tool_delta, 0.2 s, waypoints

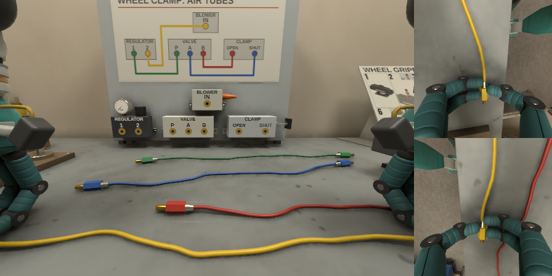R 245 134 131, 9 99 -11, -11 12 99, 6, tips 0 -13 129, 12 9 130, -12 11 131. L -234 134 131, -9 99 -11, -11 -12 -99, 5, tips 0 14 130, 12 -7 131, -12 -10 131. Base. Head 0 12. Camera 137, 0 21 98, 100 0 0

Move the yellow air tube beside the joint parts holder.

R500500500500500500508t500493500i500510500m500508500 L500499501500500500507t500506500i500489500m500491499 B500500500
